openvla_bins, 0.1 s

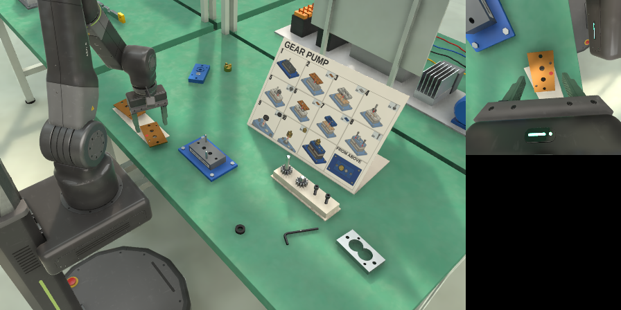R -253 -95 1269, -1 72 69, -91 28 -31, 76. Base. Camera 879, 1 -72 -70

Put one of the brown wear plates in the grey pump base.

128 129 130 128 127 127 176 128 128 128
